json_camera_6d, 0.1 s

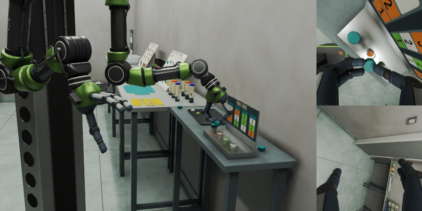R -113 56 771, 64 67 -38, 44 -72 -54, 126, tips 0 -75 146, 12 74 147, -12 74 147. L 247 71 1294, 8 98 19, 83 4 -56, 16, tips 0 17 129, 12 -17 131, -12 -17 131. Base. Camera 484, 3 -97 -26
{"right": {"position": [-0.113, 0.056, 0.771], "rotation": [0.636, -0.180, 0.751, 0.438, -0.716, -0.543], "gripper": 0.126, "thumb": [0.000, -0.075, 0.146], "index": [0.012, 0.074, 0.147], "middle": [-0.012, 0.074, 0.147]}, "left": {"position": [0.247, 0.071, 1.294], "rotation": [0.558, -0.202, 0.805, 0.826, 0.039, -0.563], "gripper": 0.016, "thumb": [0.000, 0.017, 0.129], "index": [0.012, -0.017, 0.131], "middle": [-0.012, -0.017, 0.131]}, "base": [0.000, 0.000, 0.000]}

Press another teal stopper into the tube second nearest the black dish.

{"right": {"position": [-0.113, 0.056, 0.771], "rotation": [0.635, -0.180, 0.751, 0.439, -0.716, -0.543], "gripper": 0.126, "thumb": [0.000, -0.075, 0.146], "index": [0.012, 0.074, 0.147], "middle": [-0.012, 0.074, 0.147]}, "left": {"position": [0.250, 0.080, 1.281], "rotation": [0.530, -0.204, 0.823, 0.844, 0.032, -0.536], "gripper": 0.001, "thumb": [0.000, 0.004, 0.121], "index": [0.012, -0.007, 0.125], "middle": [-0.012, -0.007, 0.126]}, "base": [0.000, 0.000, 0.000]}
